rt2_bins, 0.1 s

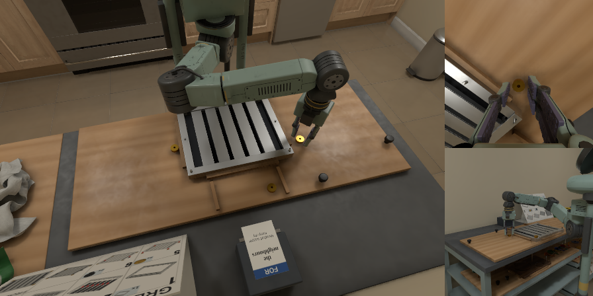R 637 177 931, -1 1 -100, 74 68 0, 34. Base. Camera 1026 -164 1556, -54 12 -84, 24 97 -1

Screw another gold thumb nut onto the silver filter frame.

0 128 128 125 128 128 128 182 128 128 128
